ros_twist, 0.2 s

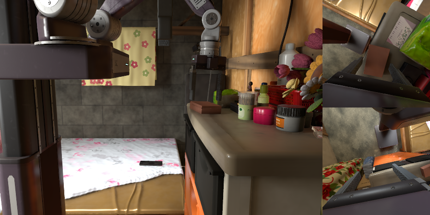R 284 -275 1213, 0 0 -100, 0 100 0, 110. L 437 82 1052, -5 0 -100, 97 23 -5, 91. Camera 276 -770 1150, 0 99 -16, 100 0 0

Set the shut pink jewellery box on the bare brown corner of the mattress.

right_twist: {linear: {x: 0.000, y: 0.000, z: 0.000}, angular: {x: 0.00, y: 0.00, z: 0.00}}
right_gripper: {position: 0.110}
left_twist: {linear: {x: -0.001, y: -0.001, z: -0.041}, angular: {x: 0.00, y: 0.00, z: 0.00}}
left_gripper: {position: 0.091}
